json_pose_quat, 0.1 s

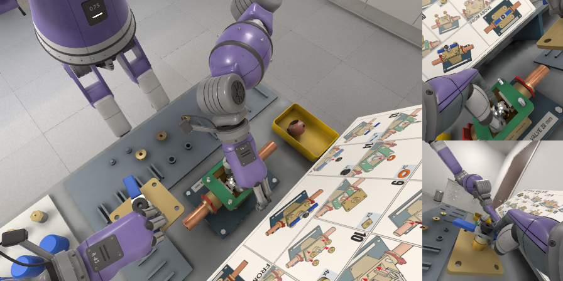R 519 -184 143, -7 46 -89, 25 87 43, 0, tips 16 45 121, 24 52 124, 5 41 119, -11 43 56. L 558 -1 59, 5 -2 -100, -98 21 -6, 61, tips 17 -1 124, 18 -48 125, 4 -106 125, -12 -107 122. Base. Camera 655 -160 605, -37 30 -88, 66 75 -2
{"right": {"position": [0.519, -0.184, 0.143], "rotation": [0.063, -0.112, -0.965, -0.230], "gripper": 0.000, "thumb": [0.016, 0.045, 0.121], "index": [0.024, 0.052, 0.124], "middle": [0.005, 0.041, 0.119], "ring": [-0.011, 0.043, 0.056]}, "left": {"position": [0.558, -0.001, 0.059], "rotation": [0.015, -0.627, 0.778, -0.023], "gripper": 0.061, "thumb": [0.017, -0.001, 0.124], "index": [0.018, -0.048, 0.125], "middle": [0.004, -0.106, 0.125], "ring": [-0.012, -0.107, 0.122]}, "base": [0.000, 0.000, 0.000]}

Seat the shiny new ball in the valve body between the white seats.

{"right": {"position": [0.518, -0.185, 0.146], "rotation": [0.066, -0.113, -0.964, -0.229], "thumb": [0.017, 0.072, 0.107], "index": [0.017, 0.030, 0.112], "middle": [0.004, 0.034, 0.113], "ring": [-0.011, 0.044, 0.056]}, "left": {"position": [0.560, -0.001, 0.071], "rotation": [0.015, -0.627, 0.779, -0.024], "gripper": 0.062, "thumb": [0.015, -0.001, 0.124], "index": [0.018, -0.049, 0.125]}}
